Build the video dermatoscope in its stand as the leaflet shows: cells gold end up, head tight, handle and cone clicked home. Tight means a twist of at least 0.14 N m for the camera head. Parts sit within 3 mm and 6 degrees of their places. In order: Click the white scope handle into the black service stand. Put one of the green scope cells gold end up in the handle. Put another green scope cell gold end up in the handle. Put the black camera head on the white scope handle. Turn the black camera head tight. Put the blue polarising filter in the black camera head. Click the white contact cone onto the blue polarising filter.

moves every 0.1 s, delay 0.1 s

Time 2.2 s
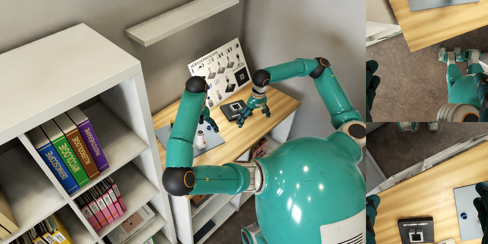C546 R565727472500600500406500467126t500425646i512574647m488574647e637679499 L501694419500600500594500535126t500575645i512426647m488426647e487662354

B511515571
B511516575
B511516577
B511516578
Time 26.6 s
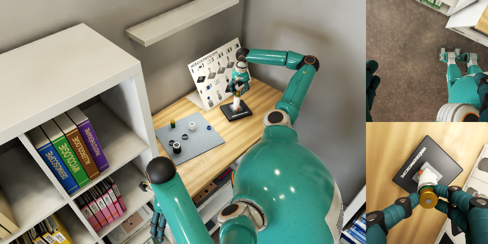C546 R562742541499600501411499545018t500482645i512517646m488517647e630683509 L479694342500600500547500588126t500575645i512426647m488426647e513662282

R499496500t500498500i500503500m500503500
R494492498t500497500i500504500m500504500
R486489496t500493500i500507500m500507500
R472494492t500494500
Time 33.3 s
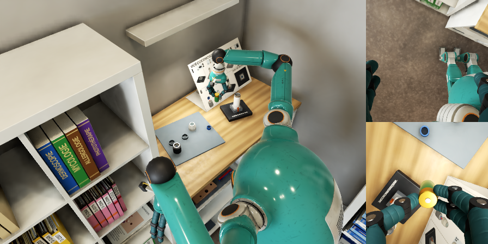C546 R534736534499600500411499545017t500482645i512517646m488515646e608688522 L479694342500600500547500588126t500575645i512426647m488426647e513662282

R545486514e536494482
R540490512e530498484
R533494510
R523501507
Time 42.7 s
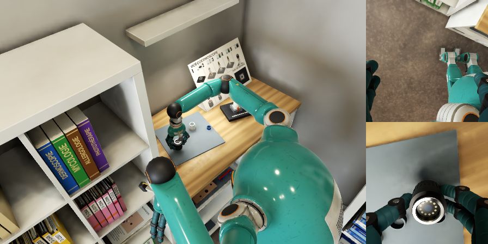C546 R478766474500600500408500462035t500473645i512526646m488526646e541705514 L479694342500600500547500588126t500575645i512426647m488426647e513662282

R525485521500482500500
R526489521500482499500
R526490521501481499500
R525491521501481500500
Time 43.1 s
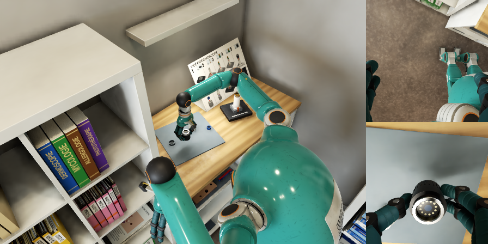C546 R489758483500600500421500438035t500473645i512526646m488526646e554701521 L479694342500600500547500588126t500575645i512426647m488426647e513662282

R525491521500482500500
R525490521500482500500
R525490521500482499500e532491507
R525491521500482499500e532489504
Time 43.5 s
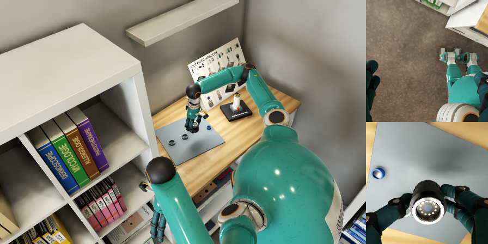C546 R501754493499600500442500419035t500473645i512526647m488526646e568699525 L479694342500600500547500588126t500575645i512426647m488426647e513662282

R525491521500482500500
R525491520500482500500
R525489521500482500500
R525490521500481499500
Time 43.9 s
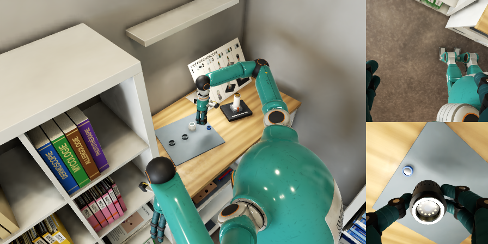C546 R512750502499600500467500406035t500473645i512526647m488526646e582695527 L479694342500600500547500588126t500575645i512426647m488426647e513662282

R525490521501481499500
R525491521501482500500
R525491521500482500500
R525490521500482500500
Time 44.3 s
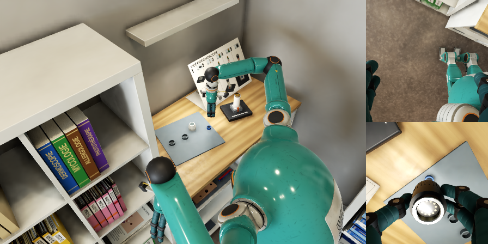C546 R523746511500600500495500400035t500473645i512526647m488526646e597691525 L479694342500600500547500588126t500575645i512426647m488426647e513662282

R525490521500482500500
R525491521500481499500
R525491521501481499500
R525490521501482500500
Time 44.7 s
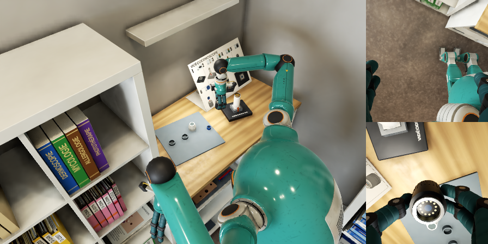C546 R535742520500600500523500403035t500473645i512526647m488526646e609687522 L479694342500600500547500588126t500575645i512426647m488426647e513662282

R525490521500482500500
R525490521500482500500
R525491521500481500500e519496489
R525492521500481500500e518499490
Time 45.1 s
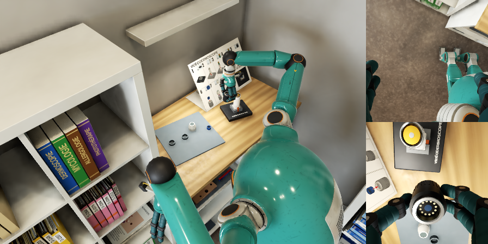C546 R546737530500600500549500413035t500473645i512526647m488526646e619684516 L479694342500600500547500588126t500575645i512426647m488426647e513662282

R524493520501482500500
R522495518501484500500
R519499515500487499500
R513503511500491499500
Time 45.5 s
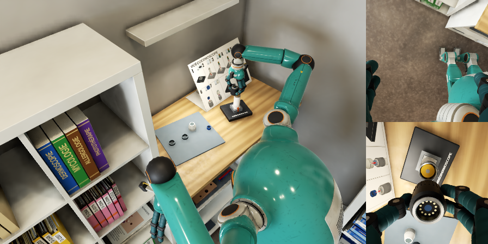C546 R557734538499600500570500429035t500473645i512526647m488526646e626683512 L479694342500600500547500588126t500575645i512426647m488426647e513662282

R508507507501494500500
R504505503501497500500
R501501501500499500500
R500500500
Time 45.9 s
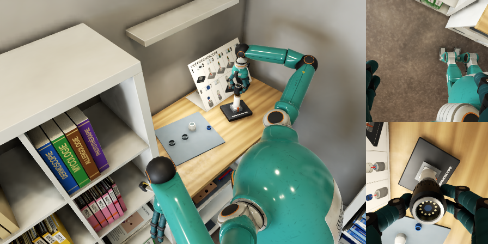C546 R561736542500600501577500437035t500473645i512526647m488526646e629683510 L479694342500600500547500588126t500575645i512426647m488426647e513662282

hold
Rt500508498m500494499
R500502500t500507498m500495499
R500503500500500499500t500506499i500495499m500496500
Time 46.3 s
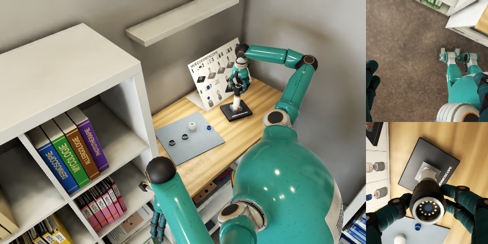C546 R561737542500600500577500437035t500473645i512526647m488526646e629683510 L479694342500600500547500588126t500575645i512426647m488426647e513662282

R500504500
R499504500500500499500t500505499i500496499
R500505500m500496499
R500505500
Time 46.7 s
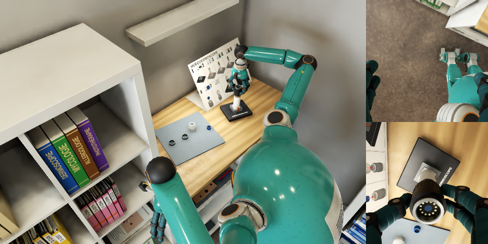C546 R561739542501600500578499437036t500473646i512526647m488526647e628683511 L479694342500600500547500588126t500575645i512426647m488426647e513662282

R500504500
R500504500t500505499m500497499
R500505500
R500505500
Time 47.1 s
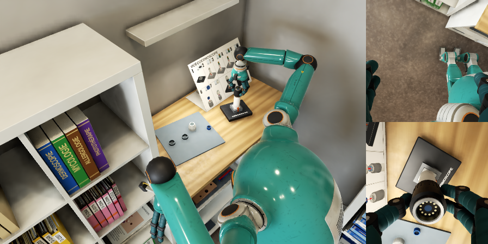C546 R561741542501600500577499437036t500473646i512526647m488526647e628683511 L479694342500600500547500588126t500575645i512426647m488426647e513662282

hold
hold
R500501500500501500500t500504498i500497499
R500501500500510500500t500503499
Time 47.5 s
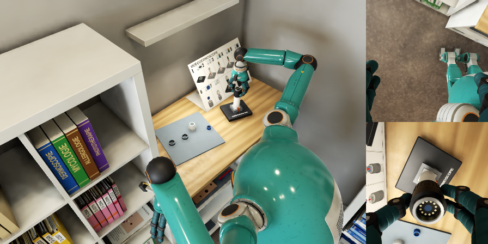C546 R561742542501600500577499437036t500473646i512526647m488526647e628683511 L479694342500600500547500588126t500575645i512426647m488426647e513662282

R500501500500520500500m500498499
R501500500500531500500i500498500m500498500
R501500500501539500500
R500501500501542500500t500503499
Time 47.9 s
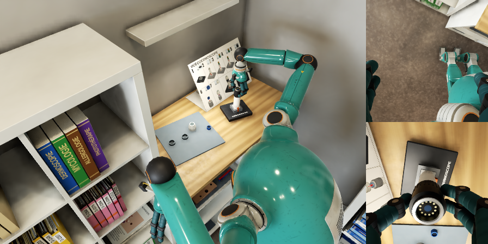C546 R561742542501600500549500413037t500473645i512526646m488527647e628682510 L479694342500600500547500588126t500575645i512426647m488426647e513662282

R501501500500543500500
R501500500500544500500
R501500500500544500500
R500501500500543500500
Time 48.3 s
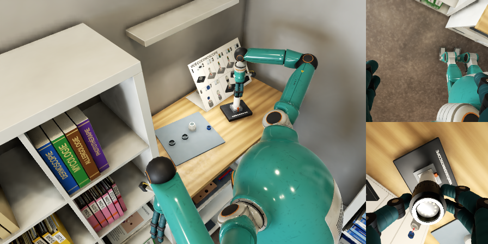C546 R561742542502600500485501401037t500473645i512526647m488527647e628681510 L479694342500600500547500588126t500575645i512426647m488426647e513662282

R500500500500543500500
R500500499500538500500
R500500500501529500500
R500500500500518500500
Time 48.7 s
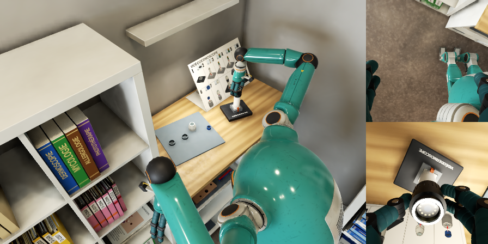C546 R561742542502600500432501427037t500472645i512526647m488527647e628679509 L479694342500600500547500588126t500575645i512426647m488426647e513662282

R500500500500508500500
hold
hold
R500500500500502500500
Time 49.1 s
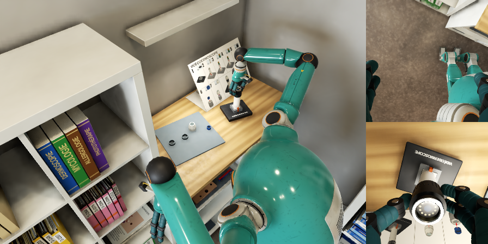C546 R561742542502600500424501435037t500472645i512526647m488527647e628679509 L479694342500600500547500588126t500575645i512426647m488426647e513662282

R500500500500511500500
R500500500500522500500
R500500499500533500500
R500500499501541499500
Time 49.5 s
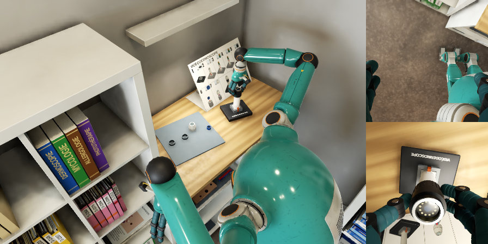C546 R561742541501600500411501455037t500472645i512526647m488527647e627679509 L479694342500600500547500588126t500575645i512426647m488426647e513662282

R500501500501543499500
R500501500500543500500
R500500500500544500500
R500500499501544500500
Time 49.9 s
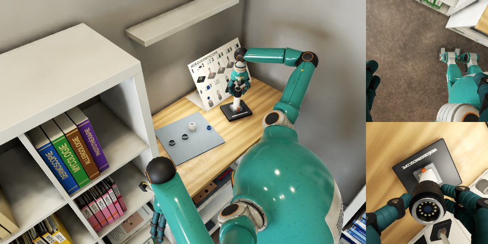C546 R561742541502600500402502519037t500473645i512526647m488527647e627677508 L479694342500600500547500588126t500575645i512426647m488426647e513662282

R500500499501543500500
R500500500500543500500
R499501500500543500500
R500501500500537500500
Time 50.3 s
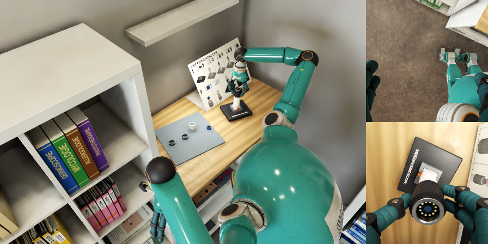C546 R561742541502600500435501576037t500473645i512526647m488527647e626675508 L479694342500600500547500588126t500575645i512426647m488426647e513662282

R500500500500528500500
R500500500500516500500
hold
hold
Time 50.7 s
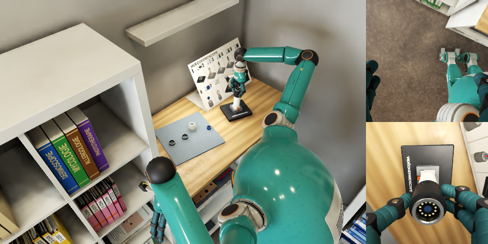C546 R561742541501600500465501594037t500473645i512526647m488527647e626674507 L479694342500600500547500588126t500575645i512426647m488426647e513662282

R500500500500501499500
R500500500500510499500
R500501500500521500500
R500501500500531500500
